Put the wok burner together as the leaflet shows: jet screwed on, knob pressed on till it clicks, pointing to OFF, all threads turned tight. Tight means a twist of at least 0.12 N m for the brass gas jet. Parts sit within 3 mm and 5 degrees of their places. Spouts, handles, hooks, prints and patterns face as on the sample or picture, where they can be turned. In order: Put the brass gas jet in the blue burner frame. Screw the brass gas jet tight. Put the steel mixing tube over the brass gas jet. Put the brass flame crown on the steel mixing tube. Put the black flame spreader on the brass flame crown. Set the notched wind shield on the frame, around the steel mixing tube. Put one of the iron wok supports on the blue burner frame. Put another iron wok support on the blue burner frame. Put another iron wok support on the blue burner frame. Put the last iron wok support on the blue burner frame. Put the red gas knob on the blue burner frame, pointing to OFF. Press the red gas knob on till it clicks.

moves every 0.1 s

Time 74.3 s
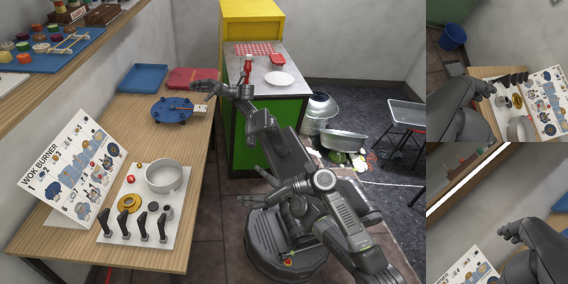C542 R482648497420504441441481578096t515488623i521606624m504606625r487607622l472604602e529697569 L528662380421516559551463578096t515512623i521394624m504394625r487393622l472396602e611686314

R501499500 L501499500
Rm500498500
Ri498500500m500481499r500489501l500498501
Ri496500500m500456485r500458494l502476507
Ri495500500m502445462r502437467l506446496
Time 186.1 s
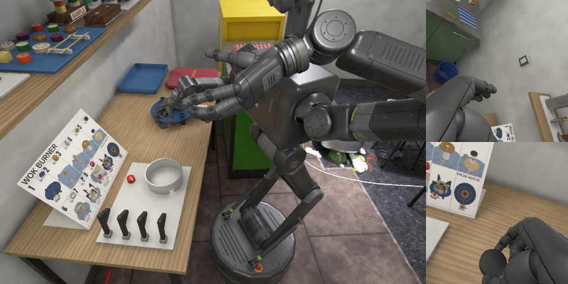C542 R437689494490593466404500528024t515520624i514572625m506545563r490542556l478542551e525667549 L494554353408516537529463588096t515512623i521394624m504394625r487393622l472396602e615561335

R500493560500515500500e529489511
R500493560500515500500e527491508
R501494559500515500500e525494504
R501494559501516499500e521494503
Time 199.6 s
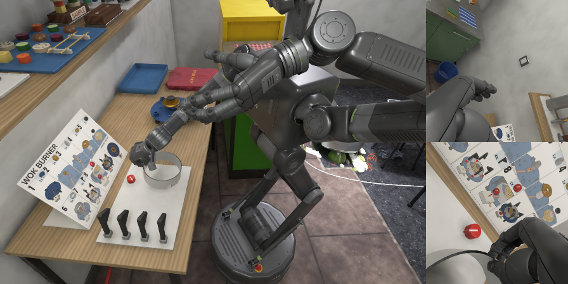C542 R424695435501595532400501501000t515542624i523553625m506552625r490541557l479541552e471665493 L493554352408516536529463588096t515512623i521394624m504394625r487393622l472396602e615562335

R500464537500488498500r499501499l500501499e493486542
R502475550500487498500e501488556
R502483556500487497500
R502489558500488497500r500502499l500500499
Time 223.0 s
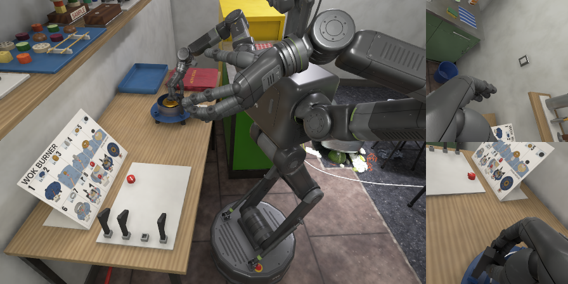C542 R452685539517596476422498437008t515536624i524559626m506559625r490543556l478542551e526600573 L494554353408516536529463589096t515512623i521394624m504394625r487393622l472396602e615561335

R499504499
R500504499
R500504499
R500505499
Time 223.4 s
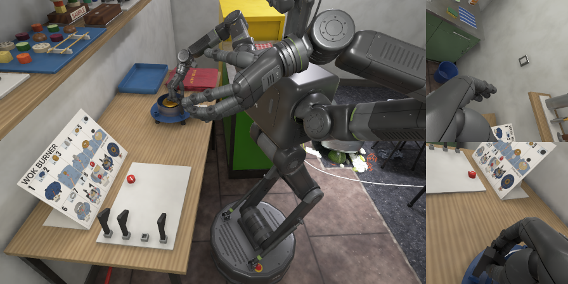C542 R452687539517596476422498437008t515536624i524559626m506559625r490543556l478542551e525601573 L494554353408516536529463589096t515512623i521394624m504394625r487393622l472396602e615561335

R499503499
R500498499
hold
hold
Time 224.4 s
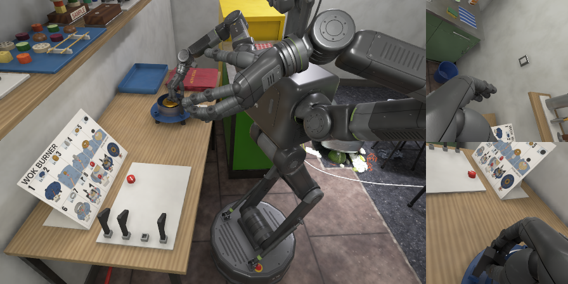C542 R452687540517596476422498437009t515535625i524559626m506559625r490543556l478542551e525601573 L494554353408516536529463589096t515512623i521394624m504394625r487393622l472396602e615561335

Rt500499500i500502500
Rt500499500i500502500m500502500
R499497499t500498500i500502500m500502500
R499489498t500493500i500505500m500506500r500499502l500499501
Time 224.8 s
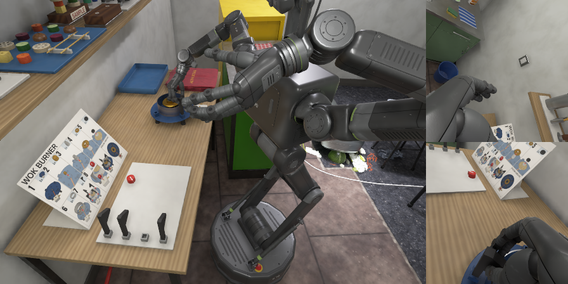C542 R452686540517596476422498437014t515533625i524562626m506562626r490543556l478542551e525601573 L494554353408516536529463589096t515512623i521394624m504394625r487393622l472396602e615561335

R500481498r500498504l500499504
R500475498m500503500r500497505l500499503
R500474496500501499500r500499506l501499505
R496479484500502499500l500500503
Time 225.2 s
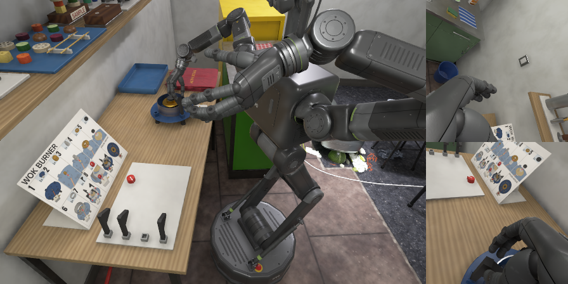C542 R452678539517596476422498438025t515527625i524566626m506567626r490540561l478540555e529597573 L494554353408516536529463589096t515512623i521394624m504394625r487393622l472396602e615561335

R493487469500503499500t500500499r500500504l500500503
R490495454500505499500
R489499446499508499500r500500502l501500501
R488500442499509500500r500500501l501500501
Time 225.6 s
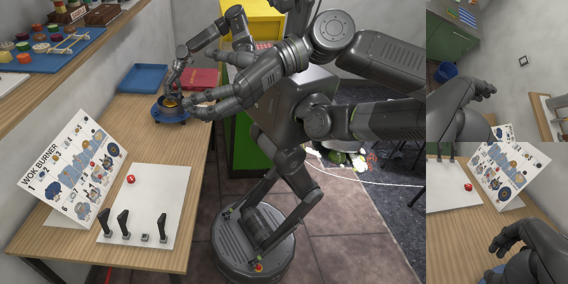C542 R449675524517595475418499443025t515527624i524566626m506566626r490540565l478540558e524594572 L494554353408516536529463589096t515512623i521394624m504394625r487393622l472396602e615561335

R488501442499508500500
R489501447499507500500l500499501
R490501452499507499500
R491501457499506499500
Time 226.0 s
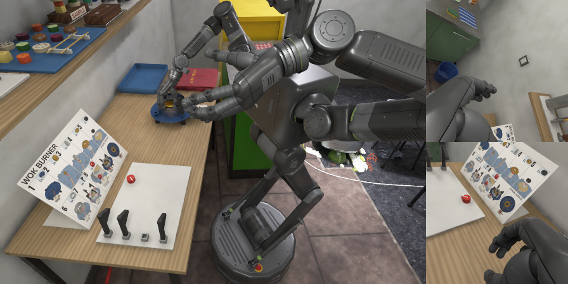C542 R445676505514595473413499451025t515527624i524566626m506566626r490540566l479540559e511590569 L494554353408516536529463589096t515512623i521394624m504394625r487393622l472396602e615561335

R492501458499505499500l500500501
R492501460499505500500
R492501461499505500500
R489501455499507500500
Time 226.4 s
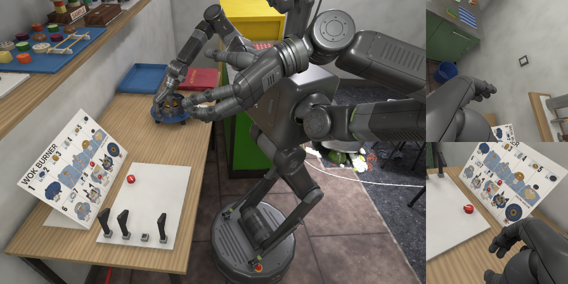C542 R442676487513595471410499457025t515527624i524566626m506566626r490540566l478539560e500595566 L494554353408516536529463589096t515512623i521394624m504394625r487393622l472396602e615562335

R487501448499508500500
R486501442499508500500
R486501440500508500500
R487501440500508500500
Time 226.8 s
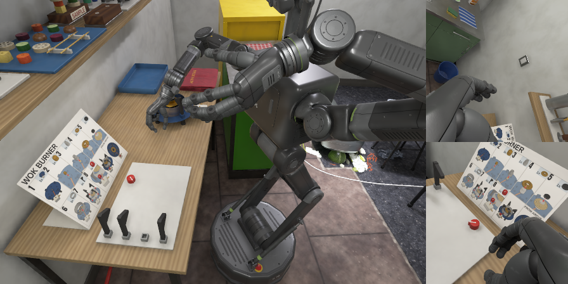C542 R438677466511594468406499467025t515527624i524566626m506566626r490540566l478539560e487619560 L494554353408516536529463589096t515512623i521394624m504394625r487393622l472396602e615561335

R487502440499508500500
R488502441499507500500
R488502440499507500500e466544443
R488502441500508500500
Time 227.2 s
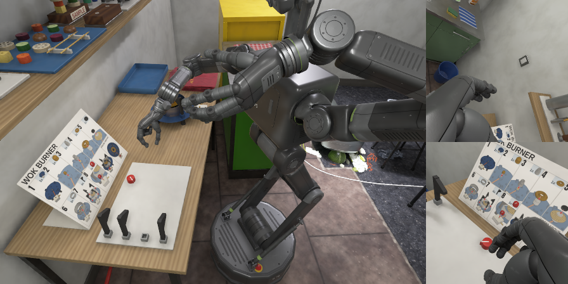C542 R433678442508594466403499476025t515527624i524566626m506566626r490540566l478539560e473641541 L493554353408516536529463589096t515512623i521394624m504394625r487393622l472396602e615562335

R488502440499508500500
R489502441499507500500
R489502441499507500500
R488502442499508500500
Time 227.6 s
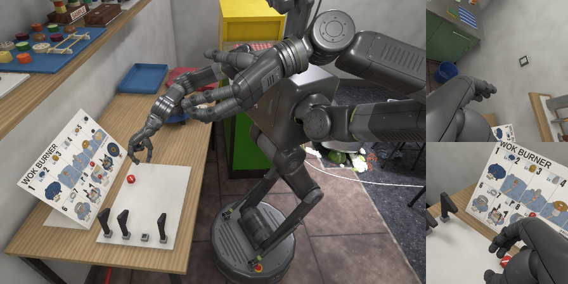C542 R428679419505593464401500487025t515527624i524566626m506566626r490540566l478539560e464651516 L493554353408516536529463589096t515512623i521394624m504394625r487393622l472396602e615562335

R488502441499508500500e489507435
R488502441499507500500e492502437
R489502441499507500500e495498437
R489502443499508500500
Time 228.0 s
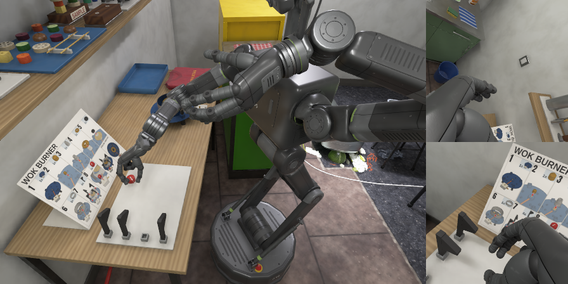C542 R424680395502593463400500497025t515527624i524566626m506566626r490540566l478539560e461653490 L493554352408516536529463588096t515512623i521394624m504394625r487393622l472396602e615561335

R489502445499509500500e501490440
R490503450498508500500e504488445
R491504458498506501500e506489453
R494508471499504501500
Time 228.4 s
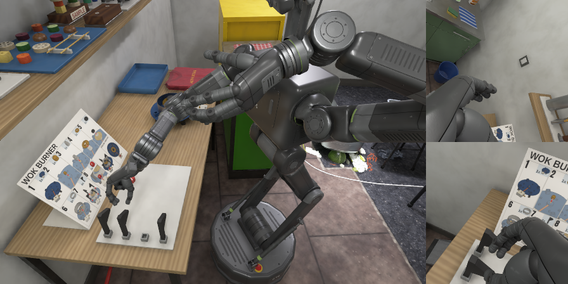C542 R420681376498593462400501506025t515527624i524566626m506566626r490540566l478539560e463649468 L493554352408516536529463588096t515512623i521394624m504394625r487393622l472396602e615561335

R496512485499503501500
R498510495499502500500
hold
hold
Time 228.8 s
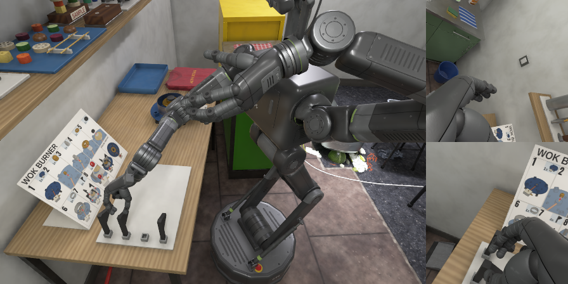C542 R419685370496592462400500510025t515527624i524566626m506566626r490540566l478539560e465649463 L493554352408516536529463588096t515512623i521394624m504394625r487393622l472396602e615561335

hold
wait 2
R500499502
R500499503
R500499504
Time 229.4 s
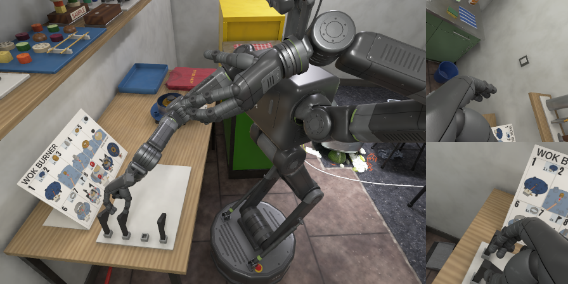C542 R419685370496592461400500510025t515527624i524566626m506566626r490540566l478539560e465649463 L493554352408516536529463588096t515512623i521394624m504394625r487393622l472396602e615561335

hold
hold
hold
R500507501
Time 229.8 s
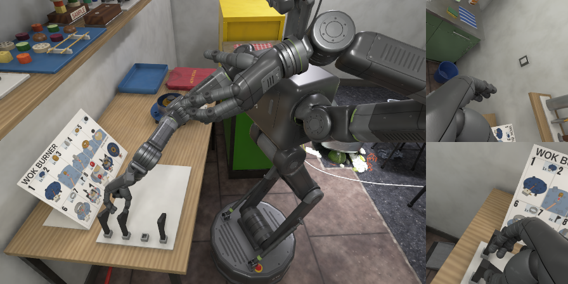C542 R419685371496592461400500510025t515527624i524566626m506566626r490540566l478539560e465649464 L493554352408516536529463588096t515512623i521394624m504394625r487393622l472396602e615561335

R500516502500501500500
R500522502
R500521501
R500519501
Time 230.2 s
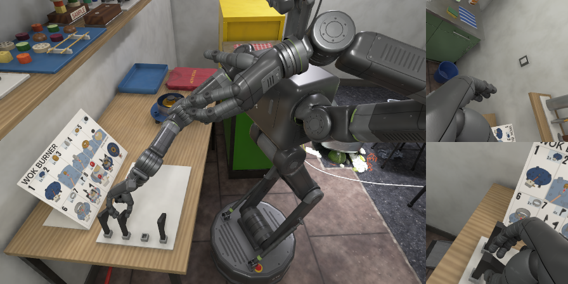C542 R418693371496592462401500511025t515527624i524566626m506566626r490540566l478539560e467652463 L493554352408516536529463588096t515512623i521394624m504394625r487393622l472396602e615561335

R501515501
R501508502
hold
R500499501
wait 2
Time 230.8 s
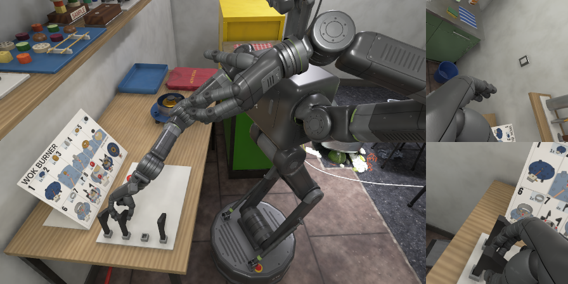C542 R419697371496592462401500511025t515527624i524566626m506566626r490540566l478539560e468654463 L493554352408516536529463588096t515512623i521394624m504394625r487393622l472396602e615561335

hold
hold
R500498500
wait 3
Rt500501501i500496500m500496500
Rt500503501i500494500m500494500
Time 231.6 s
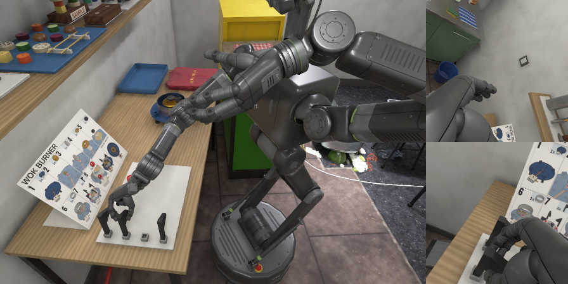C542 R419696371496592462401500511024t515527624i524566626m506566626r490540566l478539560e468654463 L493554352408516536529463588096t515512623i521394624m504394625r487393622l472396602e615561335

Rt500504500i500494499m500494499
Rt500506500i500493500m500494500
Rt500506500i500494500m500494500
Ri500495500m500495500
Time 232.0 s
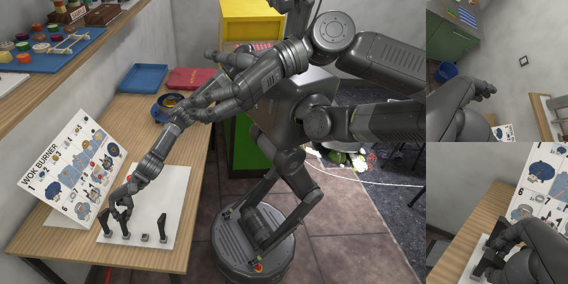C542 R419696371496592462401500511012t515531625i524558626m507558626r490540566l478539560e468654463 L493554352408516536529463588096t515512623i521394624m504394625r487393622l472396602e615561335

Rt501506498i499497498m500497498
Rt502519493i498492496m499492495r500500498l501500498
Rt504530486i497487494m499487492r500500497
Rt504532485i497485493m499485492l501500497
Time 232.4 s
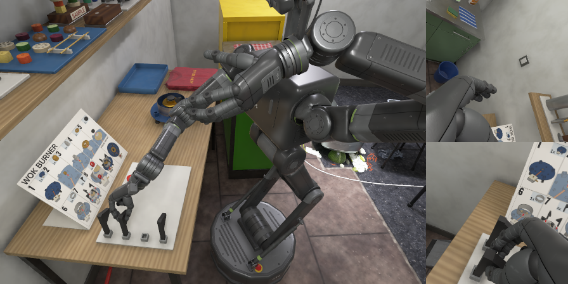C542 R419696370496592462401500511009t515534624i524557625m507557625r490540564l479539558e468654463 L493554352408516536529463588096t515512623i521394624m504394625r487393622l472396602e615561335

Rt504531486i497484493r500500497
Rr500500497l501500498
R500497502i496484494r500500497l501500498
R500491502i495485494r500500497l500500498
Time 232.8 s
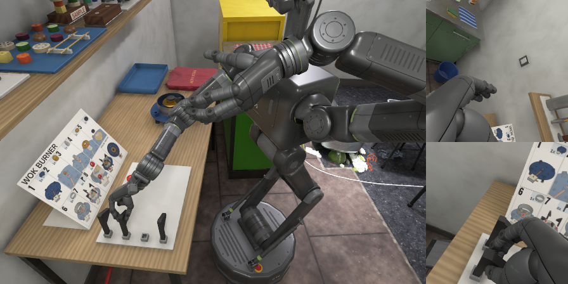C542 R419697371496592462401500511008t516534624i525556625m509557625r490540561l479539556e468654463 L493554352408516536529463588096t515512623i521394624m504394625r487393622l472396602e615561335

R499484503e494493503
R497479502m496485492r500501497l500500498
R493480502
R487477500l500501498
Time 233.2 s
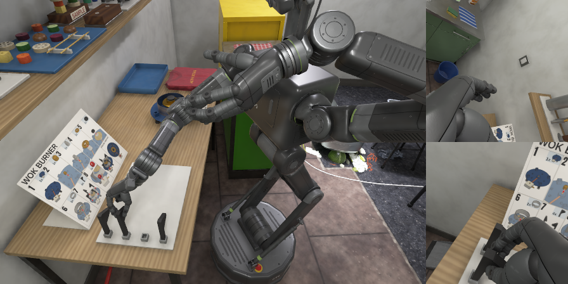C542 R417691371496592462401500511008t515534624i523557625m505557625r490541558l479540553e466651464 L493554352408516536529463588096t515512623i521394624m504394625r487393622l472396602e615561335

R483472499
R487462499i498484493r499501499l500501499
R495452501
R501444507e488479506
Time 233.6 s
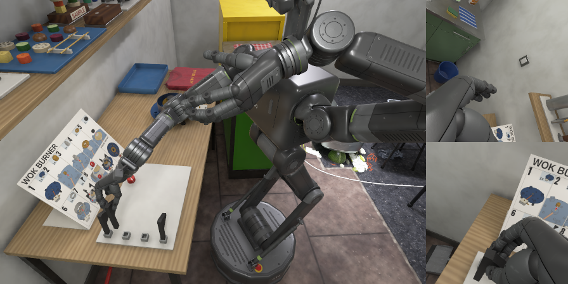C542 R412677370496592462401500511008t515534624i524557625m504557625r490542557l478541552e463645462 L493554352408516536529463588096t515512623i521394624m504394625r487393622l472396602e615561335

R504445517500498501500t504531486r500501499l500501499e485481515
R506459532500491500500e484491535
R509474546500485500500e486501552
R510488556501482500500
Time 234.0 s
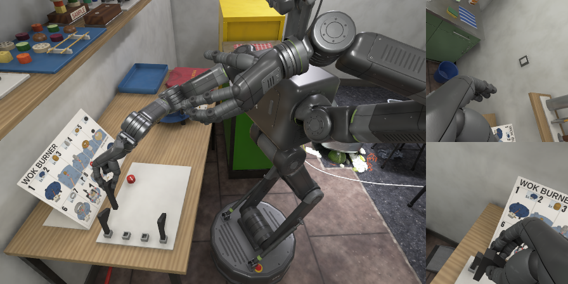C542 R415661380499592461400500501008t514534624i524557625m504557625r490542556l478542551e457640473 L493554352408516537529463588096t515512623i521394624m504394625r487393622l472396602e615561335

R512494560501481500500
R513498560501482499500
R513498559500482499500
R513498559500482500500
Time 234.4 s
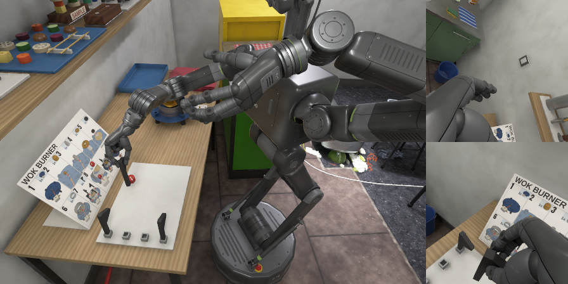C542 R419659403509593463403500477008t514534624i524557625m504557625r490542556l478542551e456643500 L493554353408516537529463588096t515512623i521394624m504394625r487393622l472396602e615561335

R512498559501482500500e512493567
R512498559501482500500e516488565
R511497559500482500500
R512498559500482500500
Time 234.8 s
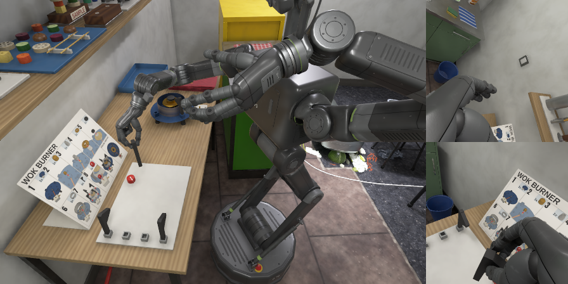C542 R424659427516593467411499454008t514534624i524557625m504557625r490542556l478542551e462640525 L493554353408516537529463588096t515512623i521394624m504394625r487393622l472396602e615561335

R512498559501482500500
R512498558501482500500
R512497558501482500500
R511497558500482500500
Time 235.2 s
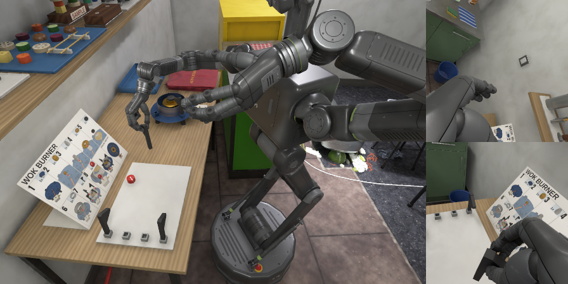C542 R429658450523594473425499434008t514534624i524557625m504557625r490542556l478542551e473631546 L493554353408516537529463588096t515512623i521394624m504394625r487393622l472396602e615561335

R511497558500482499500
R511498558501482499500
R512498557501482500500
R512498557501482501500t503531486i497483493r500501500
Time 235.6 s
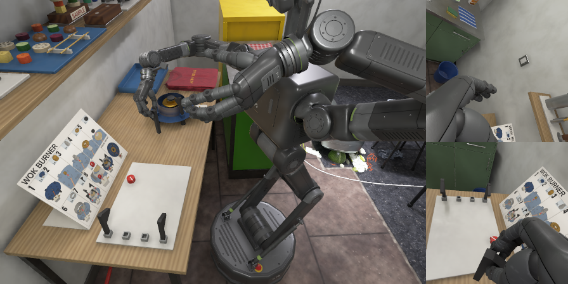C542 R434658473529594480443500417008t514534624i524557625m504557625r490542556l478542551e485619559 L493554353408516537529463588096t515512623i521394624m504394625r487393622l472396602e615561335

R511497556500483500500
R511497557500482500500
R512497557500482500500
R513498557501482500500
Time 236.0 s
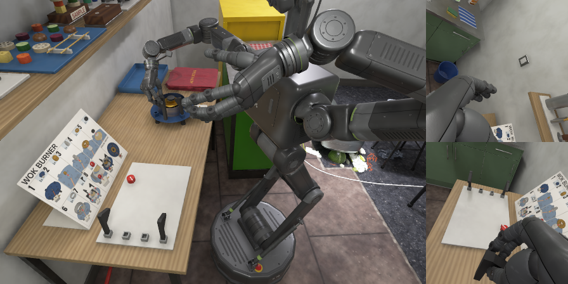C542 R438657496531594487464499407008t512533624i526555625m504557625r490543556l478542551e494604565 L494554353408516536529463589096t515512623i521394624m504394625r487393622l472396602e615561335

R513498557501482500500e513482504
R513498556501482500500
R512497556500482501500
R512497556501482500500t506531486i494485493
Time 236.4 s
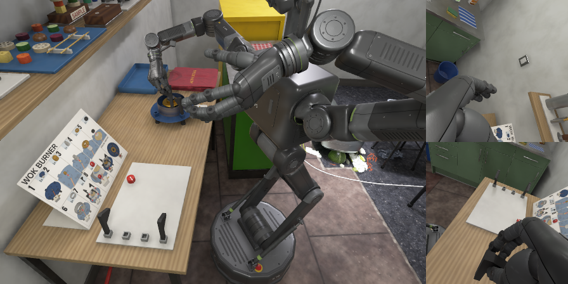C542 R443656519532594495487499401008t512533624i526555625m504557625r490543556l478542551e499597566 L494554353408516536529463589096t515512623i521394624m504394625r487393622l472396602e615562335

R513498556501482500500
R513498556501481500500
R513498557501481500500
R512498556501481500500
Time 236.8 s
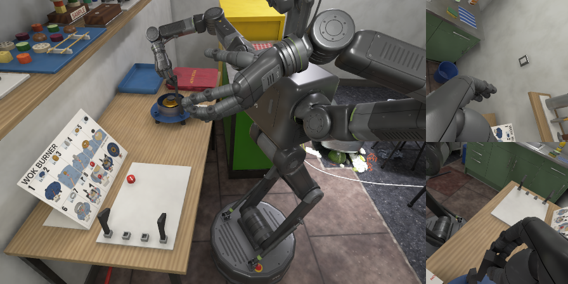C542 R448656542531595503512499401008t512534624i523556625m504557625r490543556l478542551e500595567 L494554353408516536529463589096t515512623i521394624m504394625r487393622l472396602e615562335

R513500556501481500500
R512503551501480500500t507531486
R511509546501480500500
R509521538501480500500
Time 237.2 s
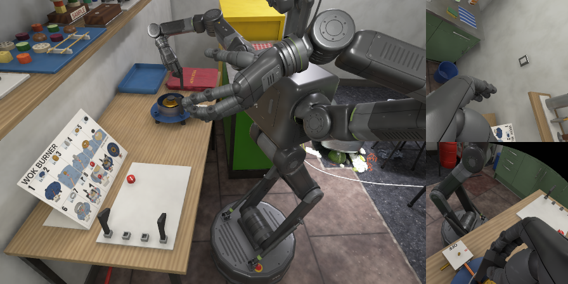C542 R452656561529595510534499406008t513534624i523556625m504557625r490543556l478542551e499598566 L494554353408516536529463589096t515512623i521394624m504394625r487393622l472396602e615562335

R508533532501481500500
R504541518501483500500
R501541506501485500500
R500536498501488500500
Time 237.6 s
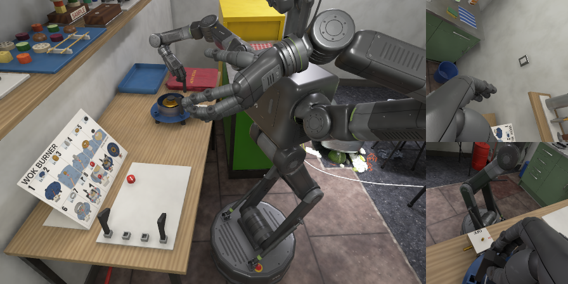C542 R455672573525595517557500418008t513534624i523556625m504557625r490543556l478542551e495604565 L494554353408516536529463589096t515512623i521394624m504394625r487393622l472396602e615562335

R500526497501491500500
R500514498
hold
Ri497483492
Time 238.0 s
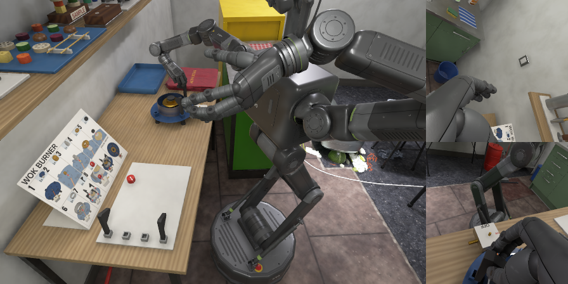C542 R455679572523595519563500423008t513534624i523556625m504557625r490543556l478542551e493608565 L494554353408516536529463589096t515512623i521394624m504394625r487393622l472396602e615562335

hold
hold
Ri494483491
hold
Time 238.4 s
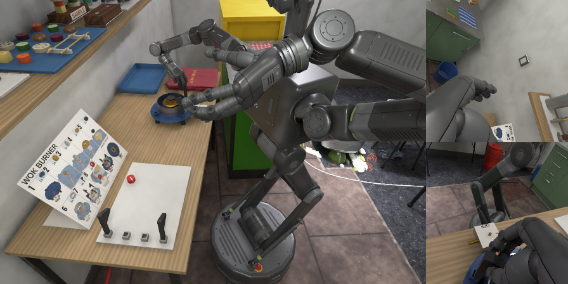C542 R455679573523595519563500423008t513533624i526555625m504557625r490543556l478542551e493608565 L494554353408516536529463589096t515512623i521394624m504394625r487393622l472396602e615562335

R499498497
Rt508532486i495483492
R499498497
hold
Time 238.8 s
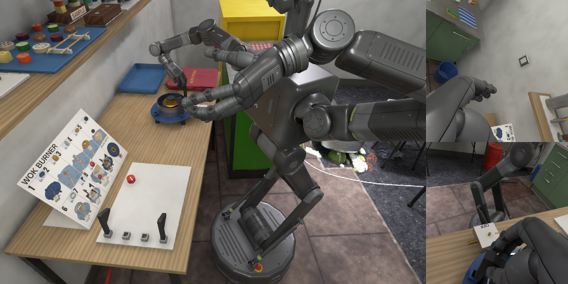C542 R454679572523595519563500423008t514533624i523556625m504556625r490543556l478542551e493608565 L494554353408516536529463589096t515512623i521394624m504394625r487393622l472396602e615562335

hold
hold
R500499498501499499500
R501499498501498498500
